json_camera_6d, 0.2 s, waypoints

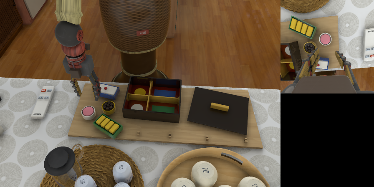R -207 -3 934, 4 65 76, -99 -9 13, 63. Camera 792, -4 -65 -76
{"arm": {"position": [-0.207, -0.003, 0.934], "rotation": [-0.157, 0.751, -0.641, -0.987, -0.092, 0.134], "gripper": 0.063}}

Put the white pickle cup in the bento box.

{"arm": {"position": [-0.207, -0.007, 0.925], "rotation": [-0.131, 0.754, -0.643, -0.991, -0.071, 0.117], "gripper": 0.063}}
